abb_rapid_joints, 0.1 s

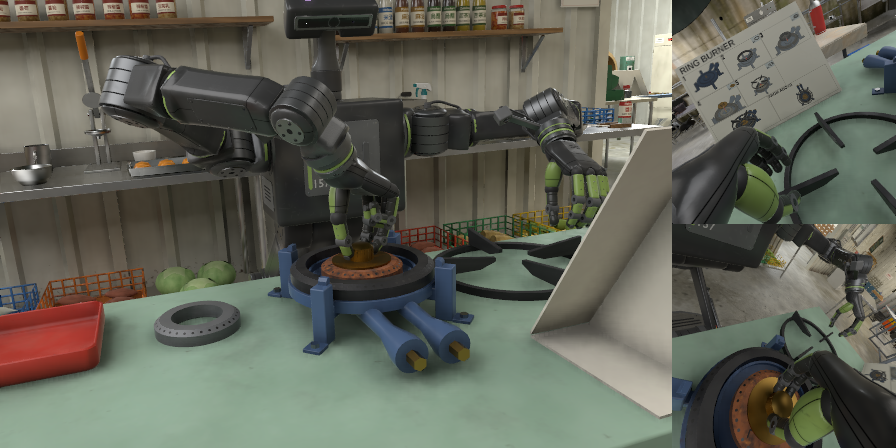R joints 117 32 -117 82 -29 73 99, 461 -100 90, 1 -1 -100, -43 90 -1, 24, tips 16 24 124, 24 63 125, 6 64 125, -10 40 60, -21 40 54. L joints 83 84 -72 132 -112 61 -123, 429 274 75, 15 -21 -97, -99 0 -15, 32, tips 15 -23 124, 21 -71 125, 4 -70 125, -12 -71 121, -27 -73 110. Torso joints 261. Base. Camera 1195 -368 325, -92 29 -25, 31 95 -5
T_ROB_R: MoveAbsJ [117.3,32.1,-117.1,82.2,-29.3,73.3,99.4], vmax, fine, tool0;
T_ROB_R: g_MoveTo 24.3;
T_ROB_R: Set_thumb [16.5,24.2,124.0];
T_ROB_R: Set_index [24.3,62.7,125.1];
T_ROB_R: Set_middle [5.6,64.4,124.8];
T_ROB_R: Set_ring [-9.5,40.3,60.0];
T_ROB_R: Set_little [-21.1,39.6,54.2];
T_ROB_L: MoveAbsJ [82.6,84.4,-71.5,132.4,-111.8,60.7,-122.7], vmax, fine, tool0;
T_ROB_L: g_MoveTo 32.1;
T_ROB_L: Set_thumb [15.3,-23.2,124.0];
T_ROB_L: Set_index [21.5,-70.6,125.5];
T_ROB_L: Set_middle [4.0,-70.0,125.0];
T_ROB_L: Set_ring [-12.3,-70.8,121.1];
T_ROB_L: Set_little [-27.1,-72.8,109.6];
Set_torso [260.9];
Set_base [0.0,0.0,0.0];

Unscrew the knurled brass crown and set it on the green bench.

T_ROB_R: MoveAbsJ [112.0,23.3,-112.6,69.9,-30.9,93.5,76.4], vmax, fine, tool0;
T_ROB_R: g_MoveTo 9.6;
T_ROB_R: Set_thumb [16.8,43.1,118.9];
T_ROB_R: Set_index [22.7,54.2,122.3];
T_ROB_R: Set_middle [5.4,54.1,120.9];
T_ROB_R: Set_ring [-9.5,40.8,57.3];
T_ROB_R: Set_little [-20.9,40.0,52.5];
T_ROB_L: MoveAbsJ [82.6,84.4,-71.6,132.4,-111.8,60.6,-122.7], vmax, fine, tool0;
T_ROB_L: Set_thumb [15.3,-23.0,123.9];
T_ROB_L: Set_index [21.5,-71.2,125.4];
T_ROB_L: Set_middle [3.3,-70.7,125.0];
T_ROB_L: Set_ring [-12.3,-71.6,121.1];
T_ROB_L: Set_little [-27.1,-73.0,109.5];
Set_base [-0.1,0.2,0.0];
